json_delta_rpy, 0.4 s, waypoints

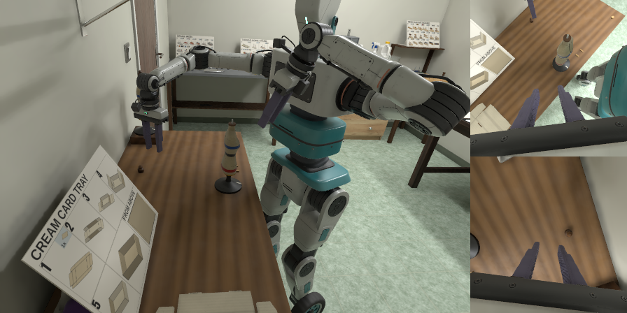R 556 -283 125, -2 1 -100, 55 -83 -1, 43. L 327 121 360, 16 -35 -92, -91 -42 0, 42. Base. Camera 821 744 667, -47 -74 -48, -86 50 7

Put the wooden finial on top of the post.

{"right": {"position": {"x": 54.4, "y": -41.0, "z": -76.1}, "rotation": {"roll": -0.4, "pitch": -0.8, "yaw": 3.0}}, "left": {"position": {"x": 0.1, "y": 0.1, "z": -0.1}, "rotation": {"roll": 0.0, "pitch": 0.1, "yaw": 0.0}}, "base": {"forward": -0.1, "left": 0.0, "turn_left": 0.0}}
